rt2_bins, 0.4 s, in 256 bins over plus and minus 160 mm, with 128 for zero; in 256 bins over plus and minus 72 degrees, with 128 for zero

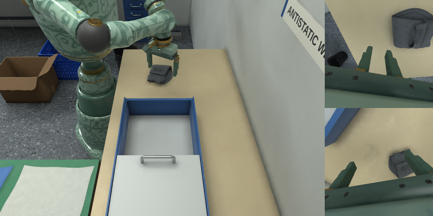R 440 -102 153, 0 0 -100, -99 16 0, 109. L 344 111 126, 2 17 -99, -16 -97 -17, 30. Base. Camera 733 -886 774, -25 65 -72, 94 35 -1

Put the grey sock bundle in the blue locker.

0 95 187 111 128 128 128 2 115 196 135 116 130 128 186 128 128 128
